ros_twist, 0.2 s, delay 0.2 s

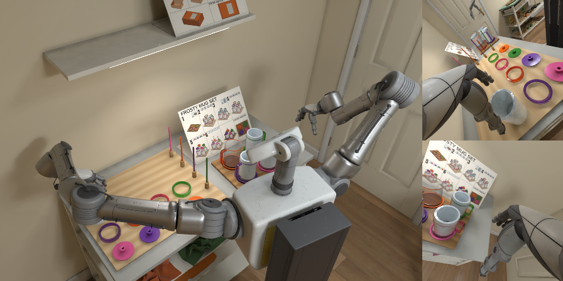R 489 -463 270, 0 0 -100, 100 0 0, 104, tips 9 -10 133, 25 112 135, 7 113 135, -11 113 131. L 578 570 175, 0 0 -100, -9 100 0, 101, tips 9 8 134, 26 -110 136, 7 -110 135, -11 -43 71. Base. Camera -547 536 1320, 69 -33 -64, -42 -91 1

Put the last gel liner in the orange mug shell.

right_twist: {linear: {x: 0.000, y: 0.000, z: 0.000}, angular: {x: 0.00, y: 0.00, z: 0.00}}
right_gripper: {position: 0.104}
right_thumb: {thumb_x: 0.000, thumb_y: 0.000, thumb_z: 0.000}
right_index: {index_x: 0.000, index_y: 0.000, index_z: 0.000}
right_middle: {middle_x: 0.000, middle_y: 0.000, middle_z: 0.000}
right_ring: {ring_x: 0.000, ring_y: 0.000, ring_z: 0.000}
left_twist: {linear: {x: -0.001, y: 0.003, z: -0.053}, angular: {x: 0.00, y: 0.00, z: 0.00}}
left_gripper: {position: 0.101}
left_thumb: {thumb_x: 0.000, thumb_y: 0.000, thumb_z: 0.000}
left_index: {index_x: 0.000, index_y: 0.000, index_z: 0.000}
left_middle: {middle_x: 0.000, middle_y: 0.000, middle_z: 0.000}
left_ring: {ring_x: 0.000, ring_y: 0.000, ring_z: 0.000}
cmd_vel: {linear: {x: 0.000, y: 0.000}, angular: {z: 0.00}}
